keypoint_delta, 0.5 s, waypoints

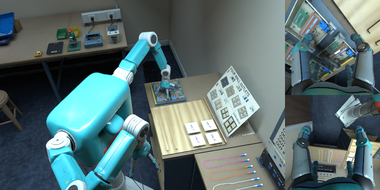R -64 856 517, 0 100 0, 47 0 88, 126, tips 0 -73 123, 72 0 123, 0 72 123, -72 0 123. L 97 1286 1362, 0 100 0, 16 0 -99, 116, tips 0 64 124, 65 0 124, 0 -65 124, -65 0 124. Base. Camera 2170, -5 69 72, 100 7 0

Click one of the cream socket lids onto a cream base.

R499500500501500499501500500 L542493418493501525501501476t500487499i486500499m500514499r513500499 B501500500
